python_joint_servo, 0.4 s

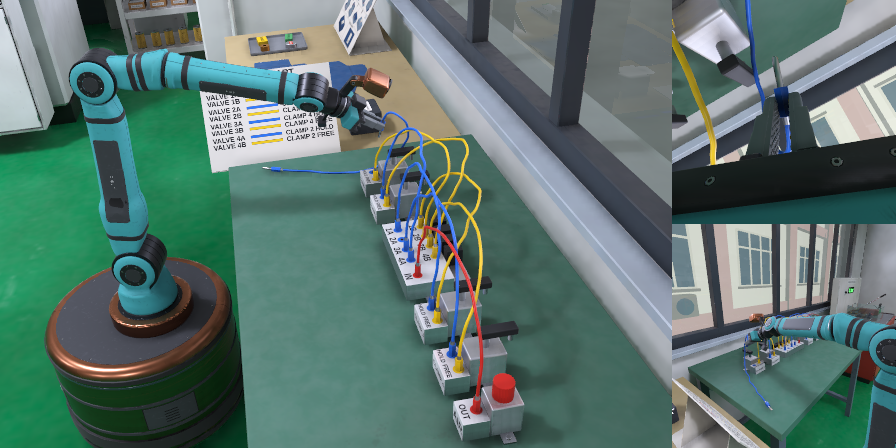R joints -17 -2 104 37 30 -26, 750 285 185, 64 52 -57, -43 85 29, 11. Base. Camera 1271 -1344 1001, -32 77 -55, 94 34 -7
arm.servo_j([-0.300, -0.035, 1.816, 0.653, 0.525, -0.448])
arm.gripper.move(0.011)
base.move(0.000, 0.000, 0.000)

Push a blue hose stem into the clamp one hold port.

arm.servo_j([-0.262, -0.081, 2.004, 1.157, 0.376, -1.271])
arm.gripper.move(0.000)
